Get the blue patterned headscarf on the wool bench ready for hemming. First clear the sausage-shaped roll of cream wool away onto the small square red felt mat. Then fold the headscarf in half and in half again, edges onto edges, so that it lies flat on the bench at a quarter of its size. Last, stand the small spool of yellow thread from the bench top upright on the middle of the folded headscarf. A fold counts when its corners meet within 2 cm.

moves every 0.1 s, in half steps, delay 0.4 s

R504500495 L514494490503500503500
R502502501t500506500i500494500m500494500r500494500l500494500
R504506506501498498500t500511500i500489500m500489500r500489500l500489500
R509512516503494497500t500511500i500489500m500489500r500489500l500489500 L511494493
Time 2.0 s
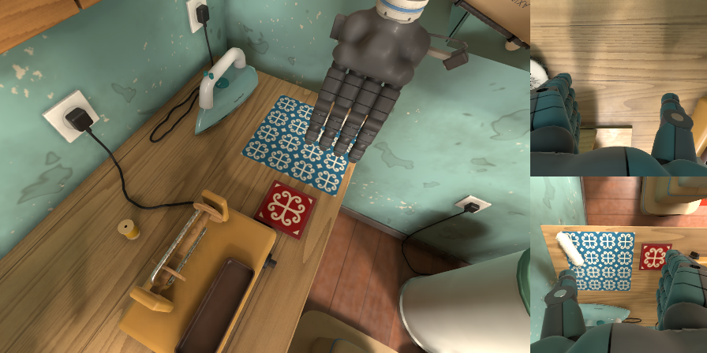C559 R547584338500600500455500411156t500404681i543593684m514593684r486593684l457593684e623536309 L414621202500600499546501589156t500597680i543407683m514407683r486407683l457407683e484526163

R514520526503492497500t500510499i500489500m500489500r500489500l500489500
R517528536502488494500t500509499i500489500m500489500r500489500l500489500
R522534546503486492500t500510499i500489499m500489499r500489499l500489499
R526540553505484493500t500510499i500490499m500490499r500490499l500490499
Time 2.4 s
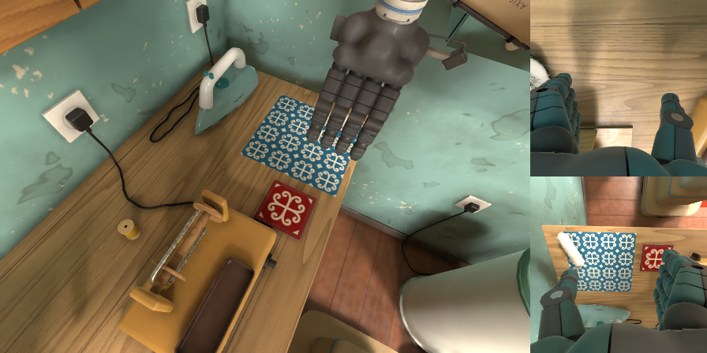C559 R547585340501600500457501410148t500411682i543585684m514585684r486585684l457585684e623536309 L415620202499600501546500589156t500597680i543407683m514407683r486407683l457407683e486531160

R530546559505482491500t500510500i500489500m500489500r500489500l500489500
R531548564505480491500t500511500i500488500m500488500r500488500l500488500
R530548565507480492500t500511500i500488500m500488500r500488500l500488500
R530546561507482492500t500511500i500488500m500488500r500488500l500488500
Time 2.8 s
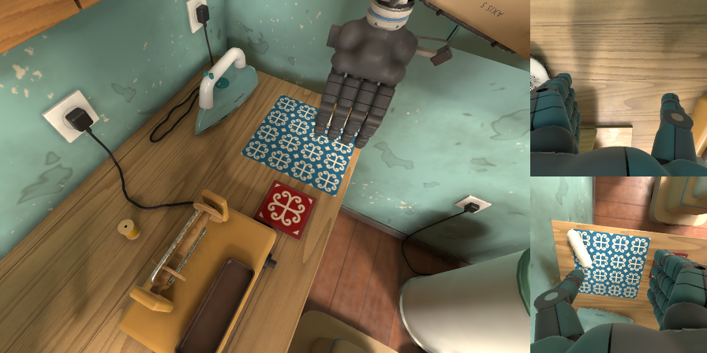C559 R551592349506600502466504406124t500422681i543572684m514572684r486572684l457572684e622537309 L415620202499600501546500589156t500597680i543407683m514407683r486407683l457407683e487532160

R528542554507484492500t500511500i500488500m500488500r500488500l500488500
R522534546507486492500t500511500i500488500m500488500r500488500l500488500
R519526536506488494500t500511500i500488500m500488500r500488500l500488500
R514518526505492498500t500511500i500495500m500495500r500495500l500495500
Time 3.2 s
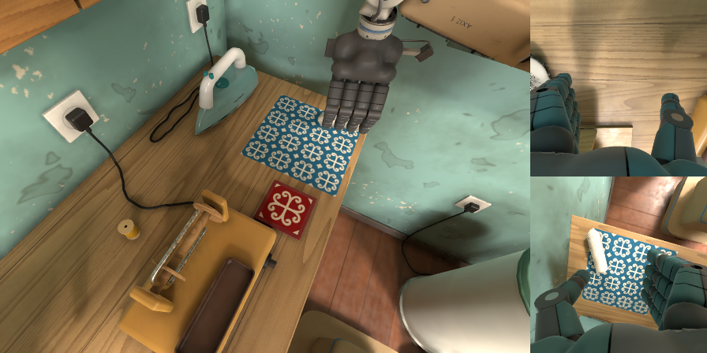C559 R558603364512599506480508402099t500433681i543558683m514558683r486558683l457558683e619538308 L415620202499600501546500589156t500597680i543407683m514407683r486407683l457407683e487532159

R511512517503494499500t500511500i500495500m500495500r500495500l500495500
R506506506503496499500t500506500i500499500m500499500r500499500l500499500
R503500499t500506499i500495499m500495499r500495499l500495499
Rt500502500i500498500m500498500r500498500l500498500
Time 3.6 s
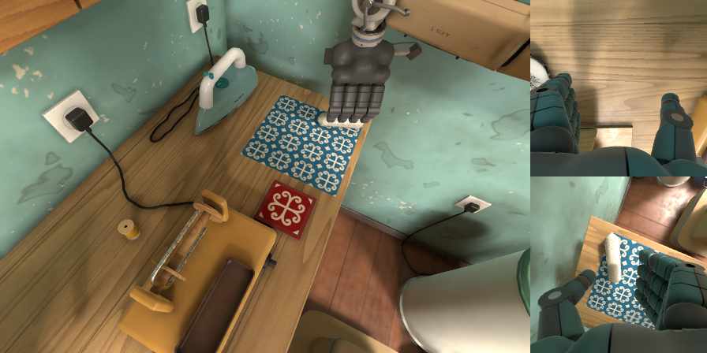C559 R562610374517598509490511401077t500443681i543546684m514546684r486546684l457546684e613538308 L415620202499600501546500589156t500597680i543407683m514407683r486407683l457407683e487532159

Rt500505500
Rt500507499i500498500m500498500r500498500l500498500
Rt500516497i500493499m500493499r500493499l500493499
Rt500502500i500499500m500499500r500499500l500499500
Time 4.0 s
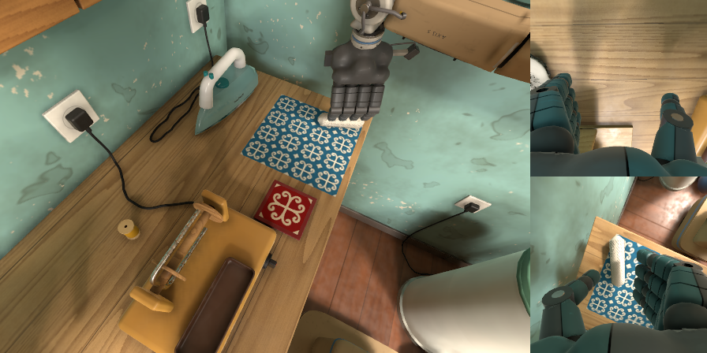C559 R563612377518598511494512401065t500451681i543542684m514542684r486542684l457542684e612538308 L415620202499600501546500589156t500597680i543407683m514407683r486407683l457407683e487532159

Ri500502500m500502500r500502500l500502500
hold
R504496495
hold
hold
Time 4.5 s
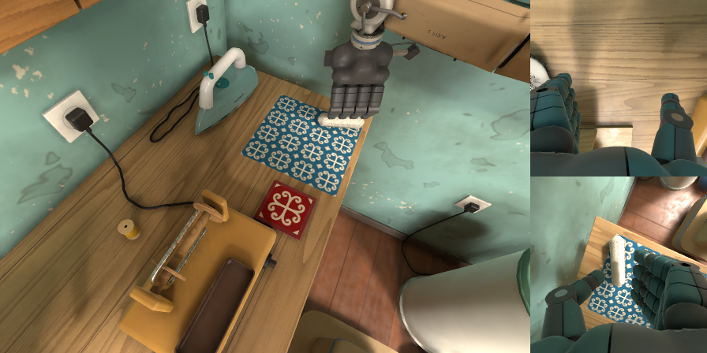C559 R563612377517598511494512401051t500460679i543537683m514537683r486537683l457537683e612538308 L415620202499600501546500589156t500597680i543407683m514407683r486407683l457407683e487532159

R505506498
R506516500
R510528501
R514536503500498500500
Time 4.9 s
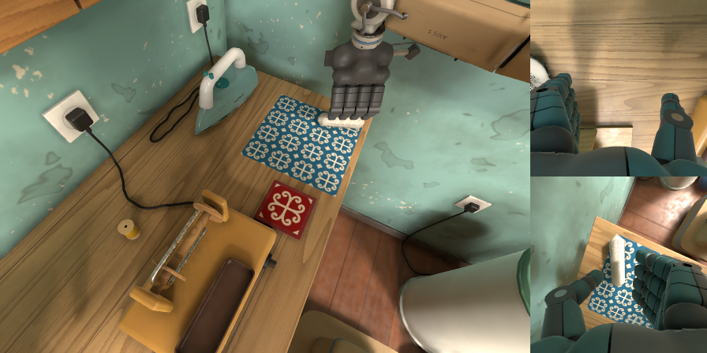C559 R563612376517598511494512401057t500457680i543540683m514540683r486540683l457540683e613538308 L415620202499600501546500589156t500597680i543407683m514407683r486407683l457407683e487532159

R515542501
R511540499502498501500
R508534496
R506528496
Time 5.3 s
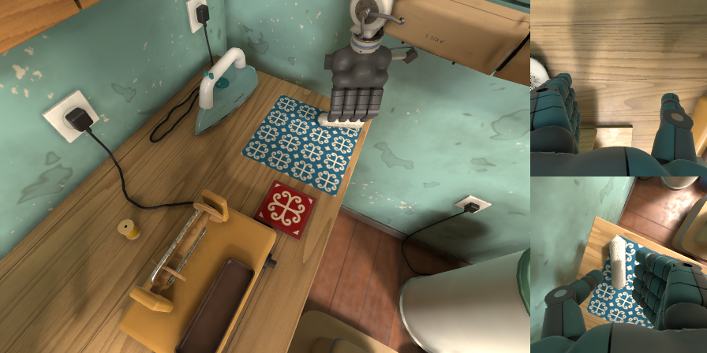C559 R564614377517598511493512401057t500457680i543540683m514540683r486540683l457540683e612539308 L415620202499600501546500589156t500597680i543407683m514407683r486407683l457407683e487532159

R504520495
R504512495
R502506494
hold
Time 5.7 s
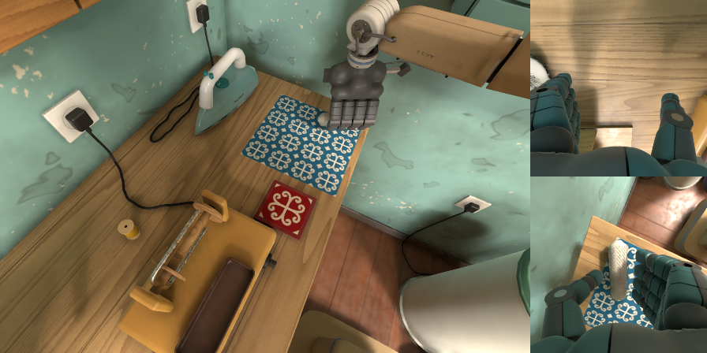C559 R566625378517598511495512401057t500457680i543540683m514540683r486540683l457540683e609541306 L415620202499600501546500589156t500597680i543407683m514407683r486407683l457407683e487532159

hold
hold
hold
R503498497t500506500i500495500m500495500r500495500l500495500
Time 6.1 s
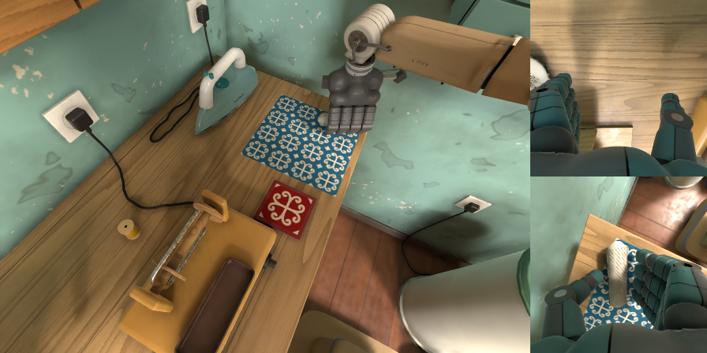C559 R567629378517598511495512401057t500457680i543540683m514540683r486540683l457540683e608542305 L415620202499600501546500589156t500597680i543407683m514407683r486407683l457407683e487532159

Rt500511500i500489500m500489500r500489500l500489500
R502496494t500512500i500489500m500489500r500489500l500489500
Rt500512500i500489500m500489500r500489500l500489500
Rt500503499i500499500m500499500r500499500l500499500
Rt500505499i500499500m500499500r500499500l500499500
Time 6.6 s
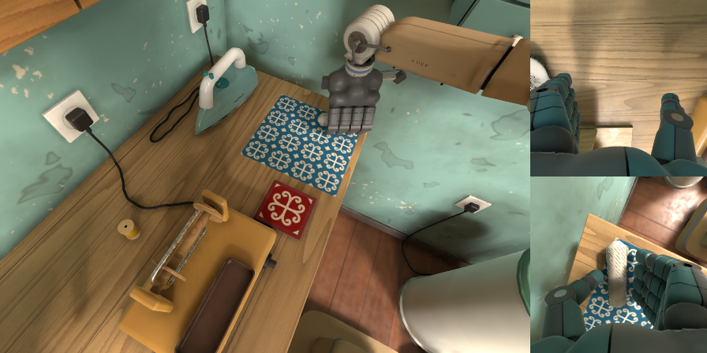C559 R567629378517598511495512401056t500458680i543539683m514539683r486539683l457539683e607542305 L415620202499600501546500589156t500597680i543407683m514407683r486407683l457407683e487532159

Rt500507497i500499499m500499499r500499499l500499499
Rr500497499l500497499
Rt500508498i500496499m500496499r500496499l500496499
hold
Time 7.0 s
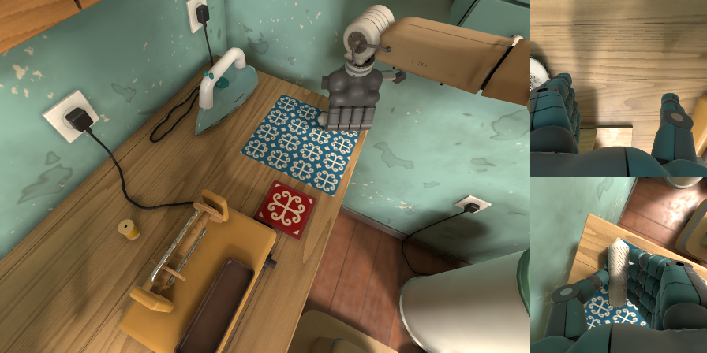C559 R567629378517598511495512401034t500468681i543528683m514528683r486528683l457528683e607542305 L415620202499600501546500589156t500597680i543407683m514407683r486407683l457407683e487532159

Rt500506499r500496499l500496499
hold
hold
R504490495
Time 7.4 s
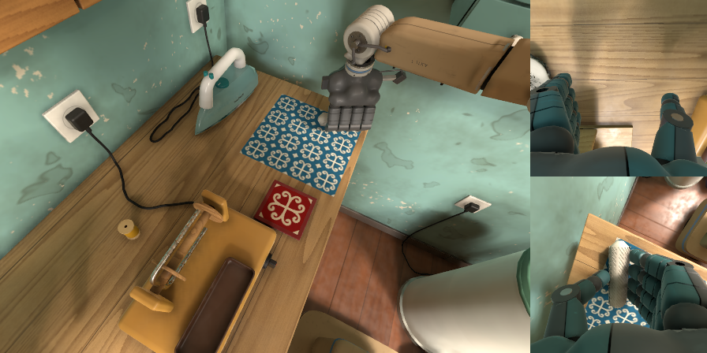C559 R567629378517598511495512401033t500470679i543529683m514529683r486529683l457529683e607542305 L415620202499600501546500589156t500597680i543407683m514407683r486407683l457407683e487532159

R504484495
R502474494
R502466494500502500500
R496460486497506501500
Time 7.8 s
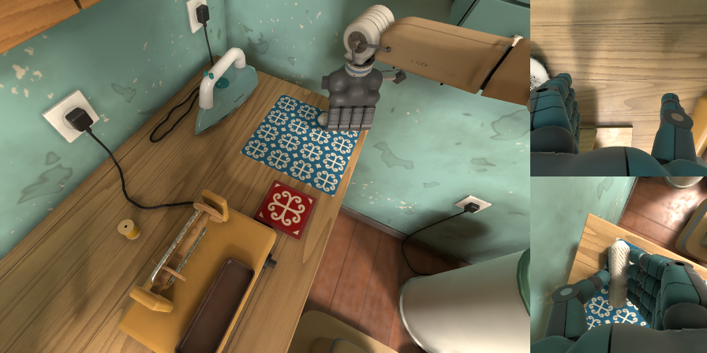C559 R567629378517598511495512401033t500470680i543528683m514528683r486528683l457528683e607542305 L415620202499600501546500589156t500597680i543407683m514407683r486407683l457407683e487532159

R490460475497510503500
R480468461497518503500
R471478448494526504500
R460488431489534507500
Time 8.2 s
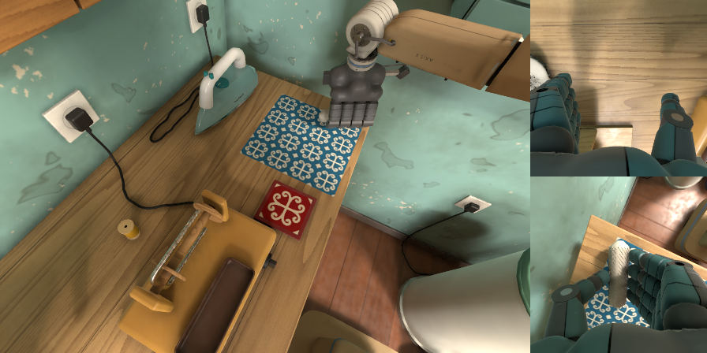C559 R566624378517598511495512401033t500470680i543528683m514528683r486528683l457528683e610541306 L415620202499600501546500589156t500597680i543407683m514407683r486407683l457407683e487532159

R455496421489540509500
R451500415489542509500
R452500413487542508500
R450500413487542508500
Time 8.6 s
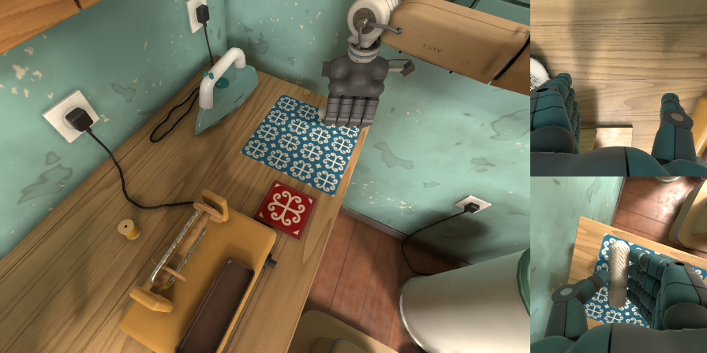C559 R562617371516599506482509402033t500470680i543528683m514528683r486528683l457528683e612541306 L415620202499600500546500589156t500597680i543407683m514407683r486407683l457407683e487532159

R452500413489544509500
R450500413488544511500
R452500413488542511500
R452502413487542508500
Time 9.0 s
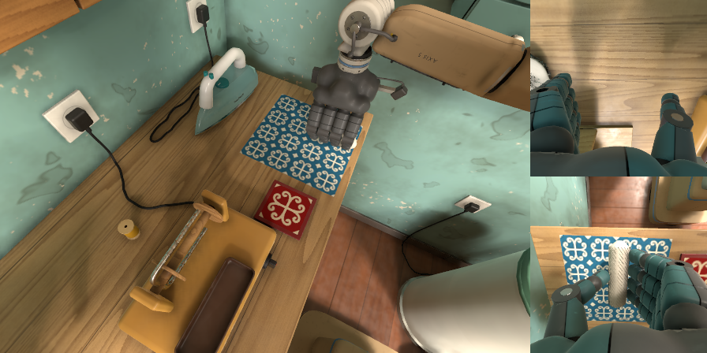C559 R551617353509599494452499412033t500470680i543528683m514528683r486528683l457528683e611545303 L415620202499600501546500589156t500597680i543407683m514407683r486407683l457407683e487532159

R452502413487542508500
R454506419489540509500
R460510425489536509500
R469518436491528507500
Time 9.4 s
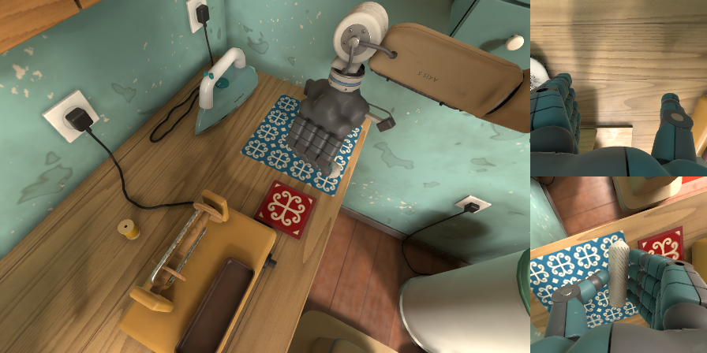C559 R539617334498599484427488433033t500470680i543528683m514528683r486528683l457528683e611550297 L415620202499600501546500589156t500597680i543407683m514407683r486407683l457407683e487532159

R477524452494522506500
R483530469495514502500
R493530483497506501500
R499524491499502502500
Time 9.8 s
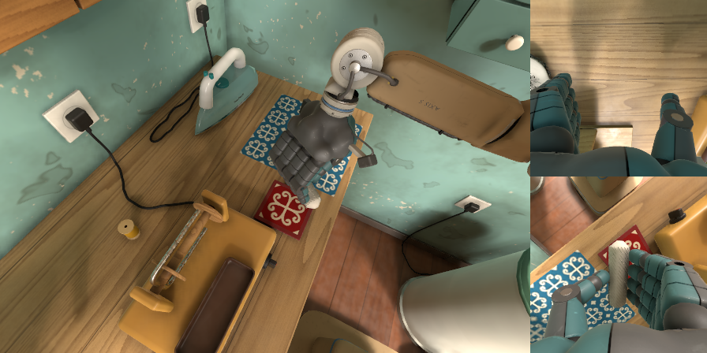C559 R529619317486597478411478460033t500470680i543528683m514528683r486528683l457528683e612557289 L415620202499600501546500589156t500597680i543407683m514407683r486407683l457407683e487532160

R502518494
R501510496
R501504496
hold
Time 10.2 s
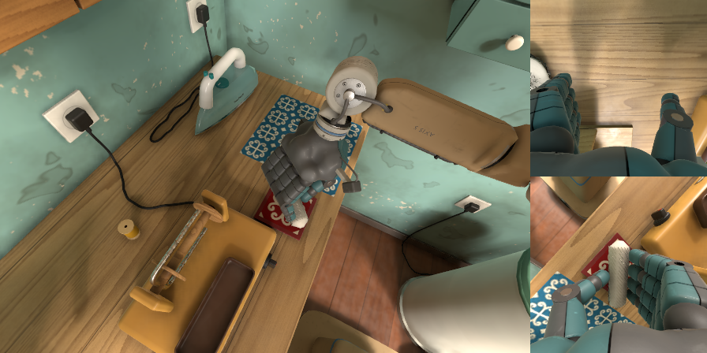C559 R525624310482595477408475471033t500470680i543528683m514528683r486528683l457528683e610561283 L415620201499600501546500589156t500597680i543407683m514407683r486407683l457407683e487532160

hold
hold
R501502496
hold
